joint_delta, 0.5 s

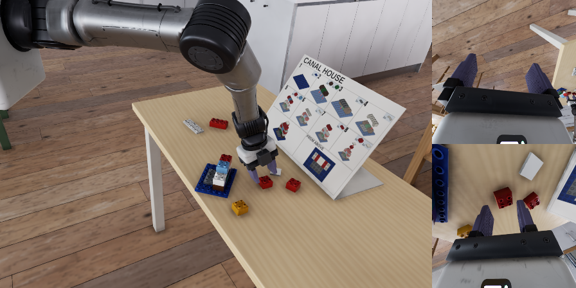R joints 70 118 -125 103 54 -35 -16, 70 -720 51, 2 -33 -94, 46 -84 30, 46. L joints 82 41 -74 106 85 -97 -113, 521 177 300, 7 -6 -100, 7 -100 7, 94. Torso joints 382. Base. Camera -675 -606 640, 83 3 -56, 6 -100 5

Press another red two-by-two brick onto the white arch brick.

R489443493358975503085500 L500500500500501499500500 B500500500
